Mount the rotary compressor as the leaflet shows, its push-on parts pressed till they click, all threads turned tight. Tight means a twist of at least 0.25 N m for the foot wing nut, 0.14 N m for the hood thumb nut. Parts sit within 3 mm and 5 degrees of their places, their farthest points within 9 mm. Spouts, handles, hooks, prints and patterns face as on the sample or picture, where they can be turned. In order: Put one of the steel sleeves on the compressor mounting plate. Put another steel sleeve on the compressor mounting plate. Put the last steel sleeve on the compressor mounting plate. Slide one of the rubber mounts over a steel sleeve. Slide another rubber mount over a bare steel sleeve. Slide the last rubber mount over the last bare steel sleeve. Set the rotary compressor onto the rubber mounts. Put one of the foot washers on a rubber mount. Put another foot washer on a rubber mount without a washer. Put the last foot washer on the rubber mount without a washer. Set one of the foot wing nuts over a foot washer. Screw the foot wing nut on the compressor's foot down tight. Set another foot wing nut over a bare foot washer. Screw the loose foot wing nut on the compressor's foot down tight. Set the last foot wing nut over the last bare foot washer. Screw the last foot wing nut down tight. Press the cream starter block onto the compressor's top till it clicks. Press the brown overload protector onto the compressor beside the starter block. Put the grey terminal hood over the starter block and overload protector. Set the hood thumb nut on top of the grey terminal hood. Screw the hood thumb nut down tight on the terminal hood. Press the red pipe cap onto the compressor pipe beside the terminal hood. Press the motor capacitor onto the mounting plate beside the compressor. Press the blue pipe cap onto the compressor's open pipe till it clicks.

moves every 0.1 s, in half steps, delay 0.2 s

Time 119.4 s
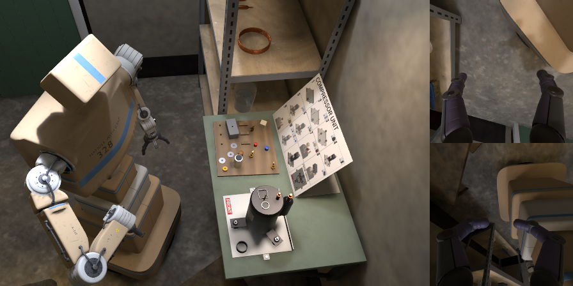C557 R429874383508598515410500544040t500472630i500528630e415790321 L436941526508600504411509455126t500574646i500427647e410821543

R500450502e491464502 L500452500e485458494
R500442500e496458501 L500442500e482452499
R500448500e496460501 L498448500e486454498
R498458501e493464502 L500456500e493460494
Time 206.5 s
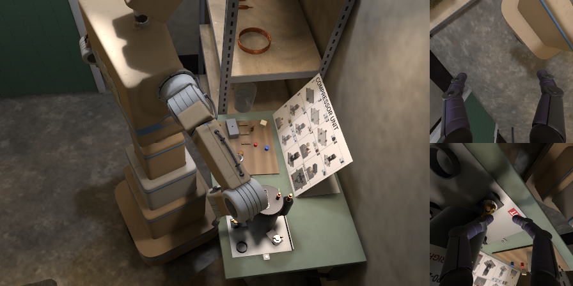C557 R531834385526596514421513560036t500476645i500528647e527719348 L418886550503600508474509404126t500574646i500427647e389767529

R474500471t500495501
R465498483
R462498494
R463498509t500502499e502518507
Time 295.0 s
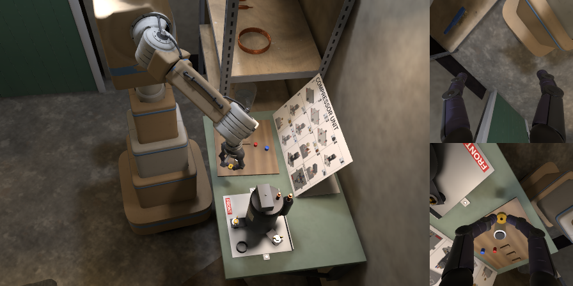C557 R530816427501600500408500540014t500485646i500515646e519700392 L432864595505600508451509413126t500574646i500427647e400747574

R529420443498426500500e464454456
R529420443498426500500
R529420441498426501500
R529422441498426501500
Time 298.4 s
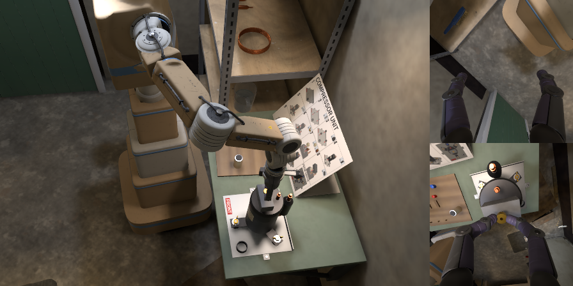C557 R553777382501600500487500401014t500485646i500515646e505682378 L432864595505600508451509413126t500574646i500427647e400747574

R498506501
hold
hold
hold
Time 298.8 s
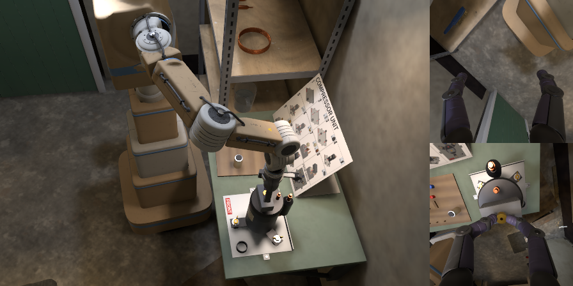C557 R553779382501600500487500401014t500485646i500515646e505683378 L432864595505600508451509413126t500574646i500427647e400747574

hold
R498498501i500479491
R498500501500508502500
R498498501500544502500e507496504
R498496501500584500500
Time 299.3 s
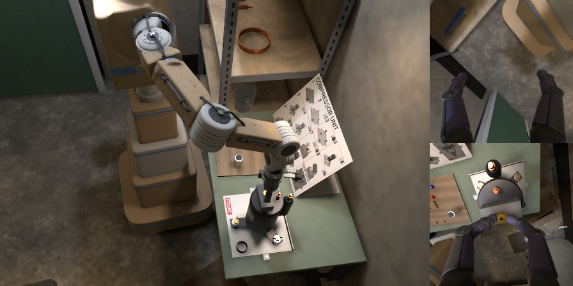C557 R553779382501600500487500401014t500485646i500515646e506683378 L432864595505600508451509413126t500574646i500427647e400747574

R496496501500602500500
R496496501500606500500
R496498501500608500500
R496496501500608500500
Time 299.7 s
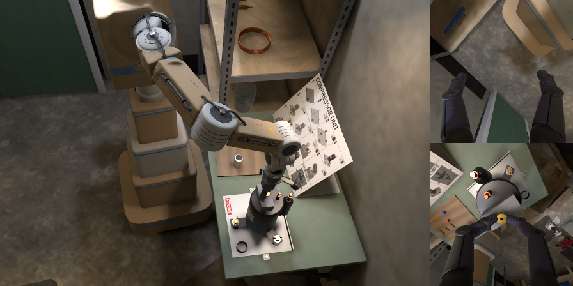C557 R553779382500600500433500426014t500485646i500516646e506683378 L432864595505600508451509413126t500574646i500427647e400747574

R496496501500610500500
R496496501500610500500
R496496501500608500500
R495496503500610500500e502498500
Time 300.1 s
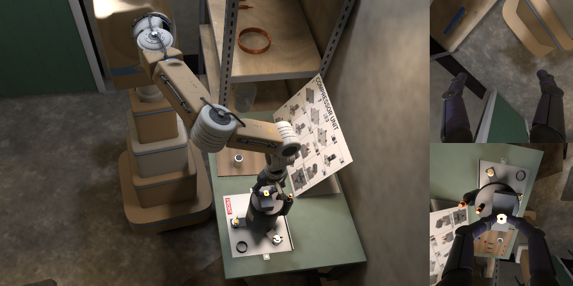C557 R553779382500600500400500496014t500485646i500515646e505684378 L432864595505600508451509413126t500574646i500427647e400747574

R495496503500608500500
R495496503500608500500
R495496503500606500500
R495496503500610500500t500515493i500480491
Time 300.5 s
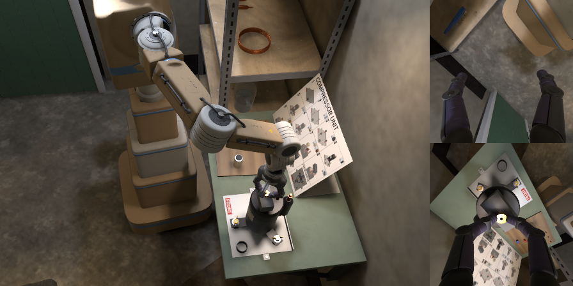C557 R553779381501600500427500568014t500485646i500515646e505685378 L432864595505600508451509413126t500574646i500427647e401747575

R497496503500608500500
R497496503502610500500
R497496503502608500500
R497496503500610500500
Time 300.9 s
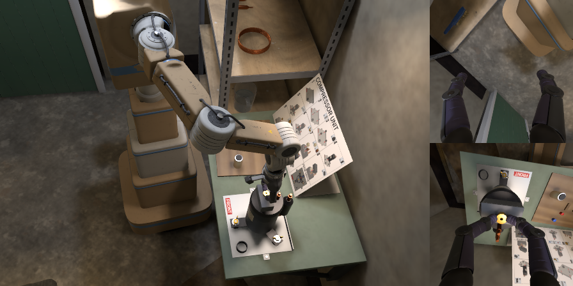C557 R553779381500600500507500600014t500485646i500515646e505686378 L432864595505600508451509413126t500574646i500427647e401747575

R497496503500608500500
R497496503500608500500e500498500
R497496503500610500500
R497496503500610498500
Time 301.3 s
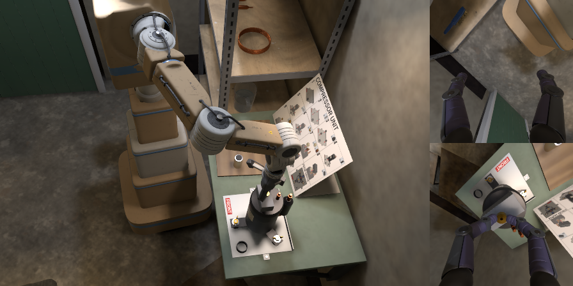C557 R553779381500600500576500565014t500485645i500515646e505686378 L432864595505600508451509413126t500574646i500427647e401747574

R498496501500610498500
R498496501500608500500
R498496501500610500500
R498496501500608500500
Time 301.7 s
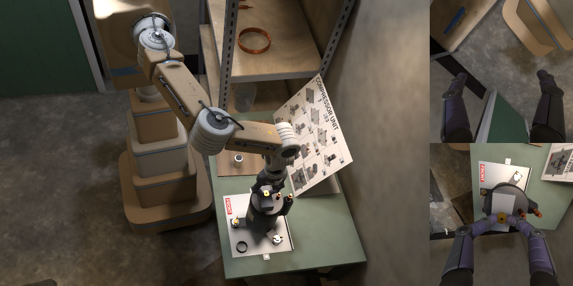C557 R553779381500600500599500490014t500485645i500516646e505687378 L432864595505600508451509413126t500574646i500427647e400747574

R498496501500610500500
R498496501500600500500
R498496501500564498500e499494498
R498496501500524498500
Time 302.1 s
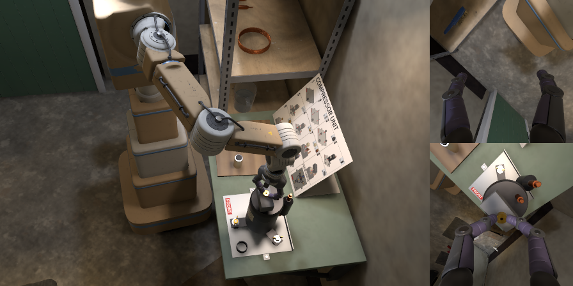C557 R553779382500600500570500429014t500485645i500516646e505688378 L432864595505600508451509413126t500574646i500427647e400747574

hold
hold
R498496501500494500500t500511495i500485494
R498496501500484500500t500504499i500495499
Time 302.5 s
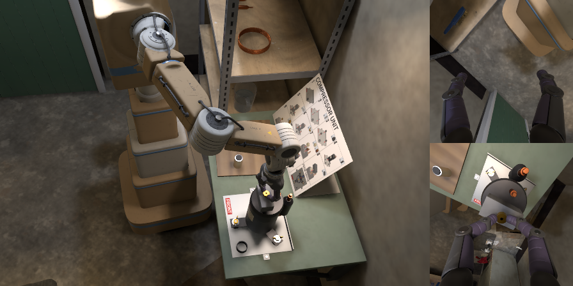C557 R553779382500600500555500417014t500485645i500516646e505687378 L432864595505600508451509413126t500574646i500427647e400747574

R498496501500448500500t500499500i500501500
R498496501498412500500t500497500i500503500
R498496501498394500500t500496500i500504500
R498496501500390500500
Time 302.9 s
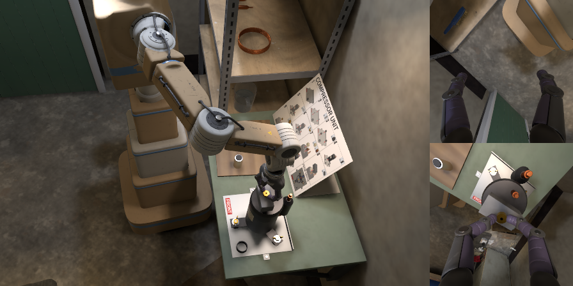C557 R553779382500600500575500434017t500483646i500517646e505687378 L432864595505600508451509413126t500574646i500427647e400747574

R496496501500388500500
R497498503500390500500t500498500
R497498503500390500500i500501500
R498496501500390500500t500498500i500501500
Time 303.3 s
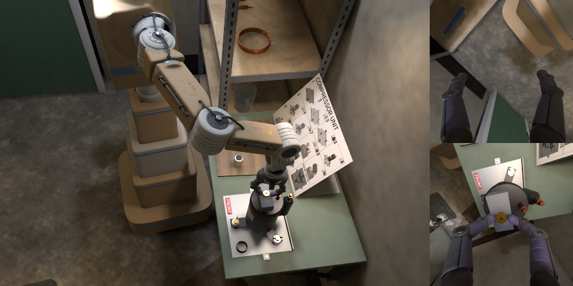C557 R553779382500600500598500518024t500480646i500520646e505687378 L432864595505600508451509413126t500574646i500427647e400747574

R498496501498390500500i500501500
R498496501498390500500e502490500
R498496501500388500500
R498496501500388500500
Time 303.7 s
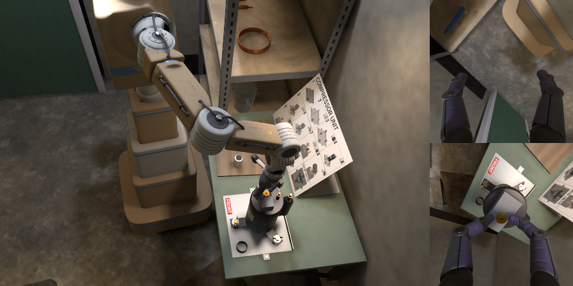C557 R553779382500600500564500577027t500478646i500521647e505686378 L432864595505600508451509413126t500574646i500427647e400747574

R496496501500392500500
R498496501500392500500
R498496501498390500500
R497496503498390500500
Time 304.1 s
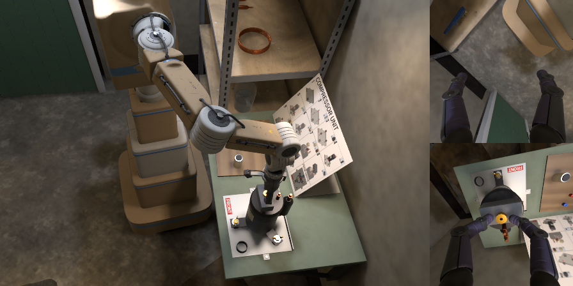C557 R553779381500600500488500599027t500478646i500521647e505685378 L432864595505600508451509413126t500574646i500427647e400747574

R497496503500388500500
R498496501500388500500
R498498501500388500500
R498498501500388500500e501490502
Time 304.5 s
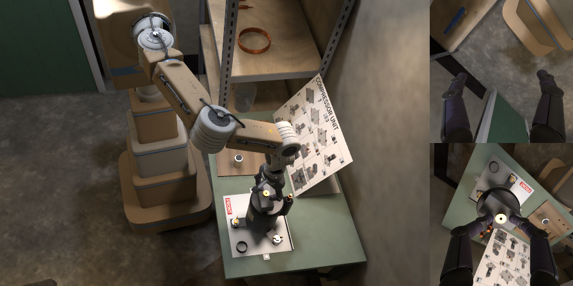C557 R553779382500600500420500560027t500478646i500521647e505685378 L432864595505600508451509413126t500574646i500427647e400747574

R498496501500392500500
R498494501499390498500
R496496501500390500500
R498496501500392500500
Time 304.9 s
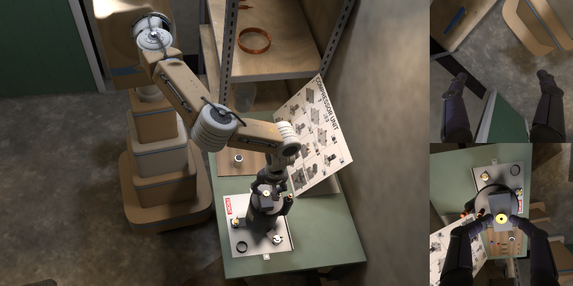C557 R553779382500600500404500473027t500478646i500521647e506684378 L432864595505600508451509413126t500574646i500427647e400747574

R498498501500388500500
R498498501500396500500
R498496501500434498500
R498494501500474498500
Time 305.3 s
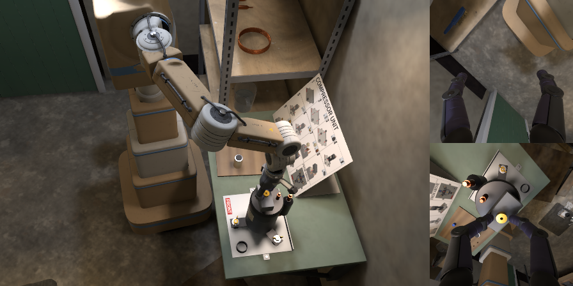C557 R553779382500600500450500413027t500478646i500521647e506683379 L432864595505600508451509413126t500574646i500427647e400747574

hold
hold
R497498503500462500500t500505500i500495500
R495500503500430500500
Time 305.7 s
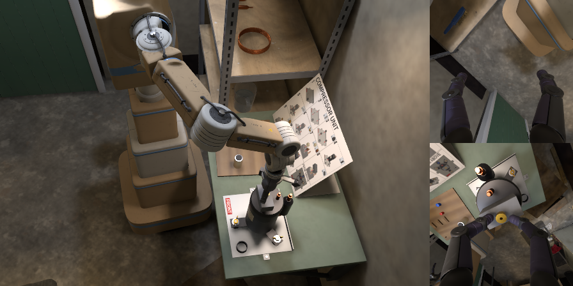C557 R553779381500600500461500408027t500478646i500521647e506683378 L432864595505600508451509413126t500574646i500427647e400747574

R496498501498450500500t500505500i500495500
R496496501498496500500t500505500i500495500
R498496501500548500500t500502500i500501500
R498498501500588500500t500505498i500492497e500498502
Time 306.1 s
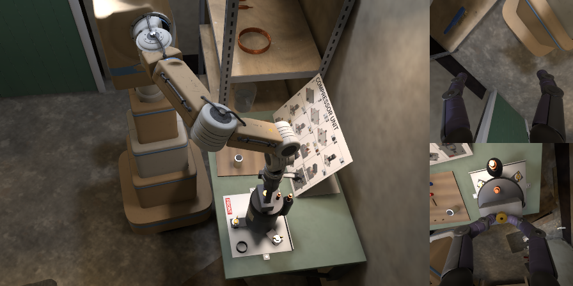C557 R553779382500600500490500401018t500483646i500517647e506683378 L432864595505600508451509413126t500574646i500427647e400747574

R498498501500606500500t500510495i500483493
R498496501500612500500t500514494i500479491
R498496500500608500500t500514493i500478490
R498496500500610500500t500514494i500480491
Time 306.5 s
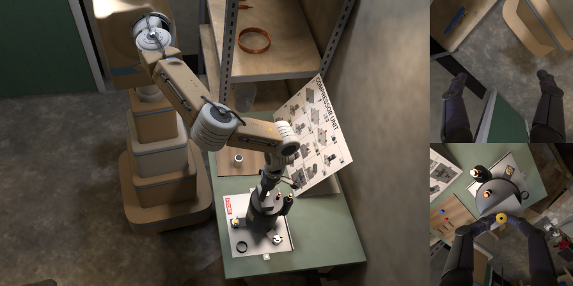C557 R553779382500600500434500424015t500484646i500515646e506683378 L432864595505600508451509413126t500574646i500427647e400747574

R498496500500612500500
R497496497498612500500
R497496497498612500500
R495496497500612500500e499496498
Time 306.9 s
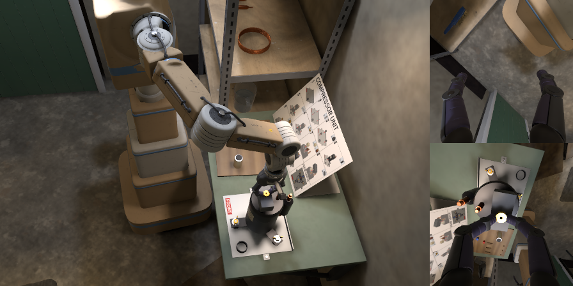C557 R553779382500600501400500494014t500484645i500515646e506685378 L432864595505600508451509413126t500574646i500427647e400747574

R495496497500610500500
R492496498500610500500
R492496498500610502500
R492496498500612502500
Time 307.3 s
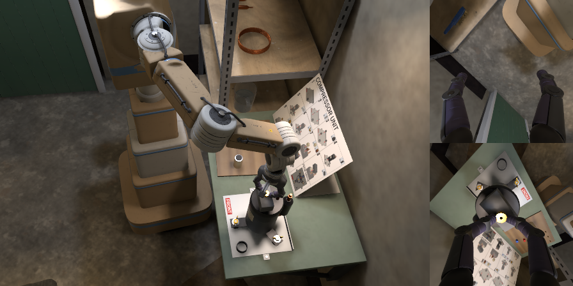C557 R553779382501600500427500568014t500484645i500515646e505685378 L432864595505600508451509413126t500574646i500427647e400747574

R492496500500612502500
R490496499500610500500
R489496501500610500500
R489494501500612502500
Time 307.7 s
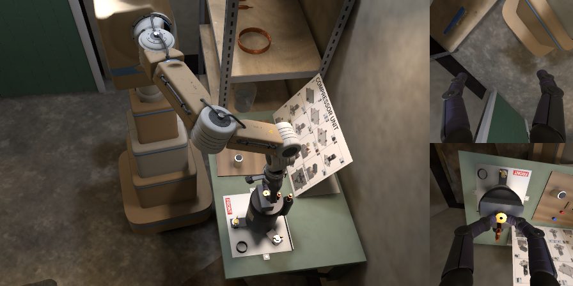C557 R554779382501600500499500600014t500484645i500515646e505686378 L432864595505600508451509413126t500574646i500427647e400747574

R491496502501610502500
R491496504501608502500
R491494504500610500500e504498499
R490496506500608500500
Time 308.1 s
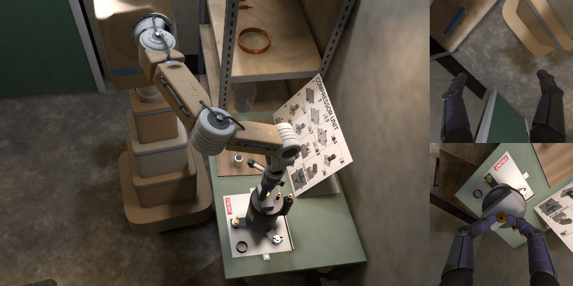C557 R553779381501600500573499569014t500484645i500515646e505687378 L432864595505600508451509413126t500574646i500427647e400747574

R492496506502610500500
R494494507502612500500
R494494507500610500500
R496496507500608500500
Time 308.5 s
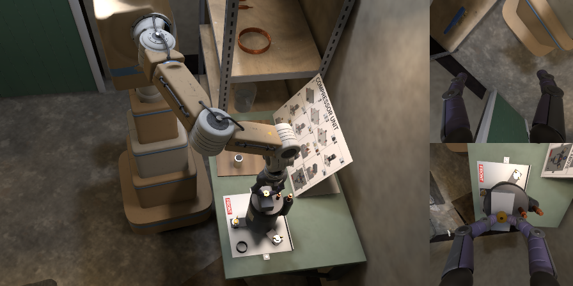C557 R553779381501600500600499495014t500485645i500516646e504687378 L432864595505600508451509413126t500574646i500427647e400747574

R496496507502610500500
R499494506502604500500
R499494506500566500500
R499494504500526498500
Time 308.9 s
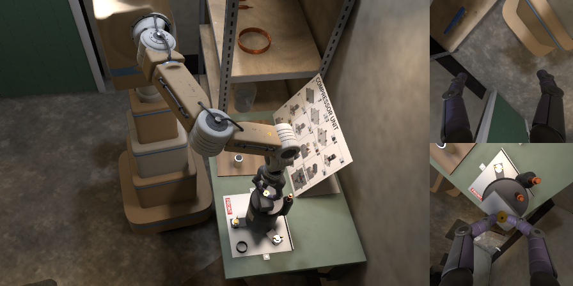C557 R552779381500600500567500426014t500485645i500516646e504688378 L432864595505600508451509413126t500574646i500427647e400747575

hold
hold
R499496504500494500500t500510496i500484493
R501496504500482500500t500503499i500494498
